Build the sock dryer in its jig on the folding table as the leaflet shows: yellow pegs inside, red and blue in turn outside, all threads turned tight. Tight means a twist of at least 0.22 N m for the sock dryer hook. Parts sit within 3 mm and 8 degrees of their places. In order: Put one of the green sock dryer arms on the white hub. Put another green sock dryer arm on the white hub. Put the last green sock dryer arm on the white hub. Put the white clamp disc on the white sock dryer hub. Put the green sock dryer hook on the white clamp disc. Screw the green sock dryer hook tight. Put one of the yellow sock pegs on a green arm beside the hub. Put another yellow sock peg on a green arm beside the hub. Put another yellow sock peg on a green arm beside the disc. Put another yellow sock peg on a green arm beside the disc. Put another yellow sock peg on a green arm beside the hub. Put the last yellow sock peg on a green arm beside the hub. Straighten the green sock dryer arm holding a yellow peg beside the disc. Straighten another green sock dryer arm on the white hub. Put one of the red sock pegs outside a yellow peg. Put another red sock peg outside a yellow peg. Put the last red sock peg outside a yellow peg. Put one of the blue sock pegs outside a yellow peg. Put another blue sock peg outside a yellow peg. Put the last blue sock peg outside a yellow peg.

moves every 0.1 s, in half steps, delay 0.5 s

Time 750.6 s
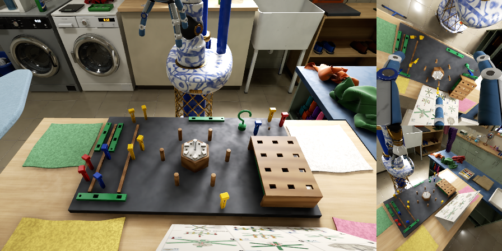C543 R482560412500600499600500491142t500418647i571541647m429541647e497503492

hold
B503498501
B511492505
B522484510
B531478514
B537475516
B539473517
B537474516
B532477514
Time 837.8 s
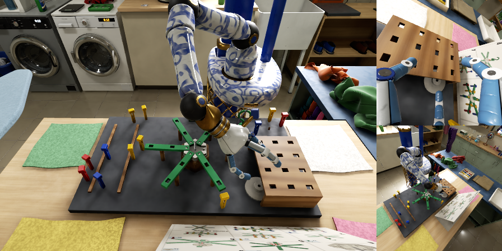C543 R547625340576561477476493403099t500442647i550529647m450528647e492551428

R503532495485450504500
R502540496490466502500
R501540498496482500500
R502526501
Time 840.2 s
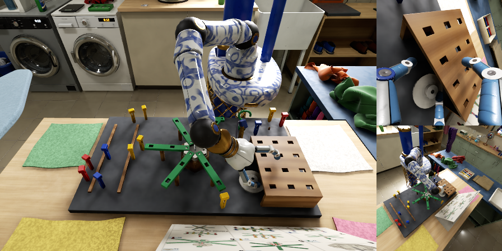C543 R550638347571569512544470415100t500442647i550529647m450529647e498564414

R497500505
hold
hold
R501484498
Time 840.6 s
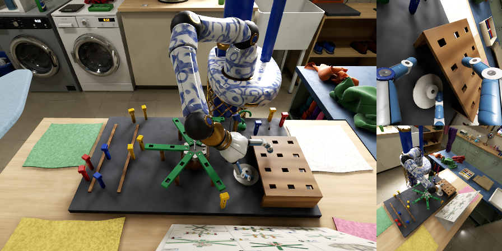C543 R546638354571569512544470415100t500442647i550529647m450529647e494561419

R504468500502500501500
R506462523510508503500
R510466547516516504500
R511476555517518502500
R509486545514514503500e493470532
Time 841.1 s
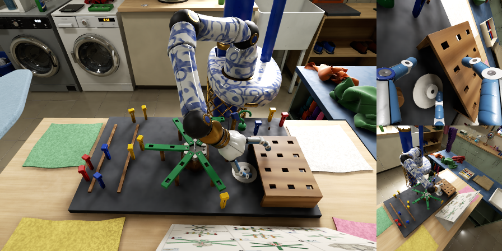C543 R545638355571569512544470415100t500442647i550529647m450529647e493560420

R505494525
R500498509504502500500
hold
hold
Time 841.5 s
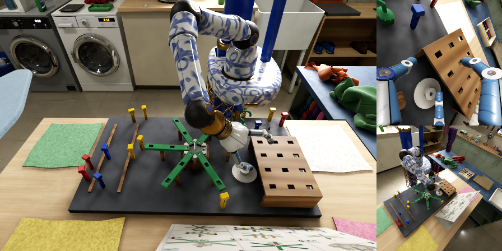C543 R547632360570570512539476411100t500442647i550529647m450529647e494553424

R511508501
R521514504
R524520505
R524524505
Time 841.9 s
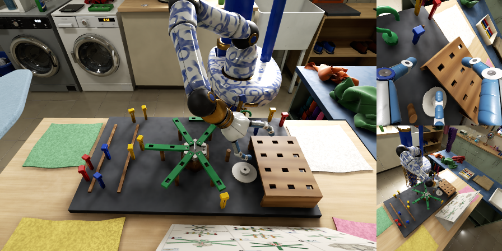C543 R548630366570570512533483407100t500442647i550529647m450529647e493548429

R516524504
R507522504
R500520500
R496518496
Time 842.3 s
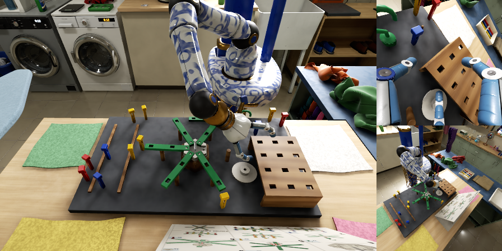C543 R550631366571570513533483407100t500442647i550529647m450529647e493549428

R487510487
R479502480
R474500476500498500500m498501500
R475500474m497501500
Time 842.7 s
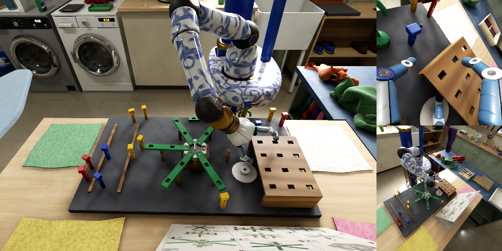C543 R553636367571570513533483407100t500442647i550529647m450529647e493551426

R478500478500500500500
R482502482
R487502489m496501500
hold
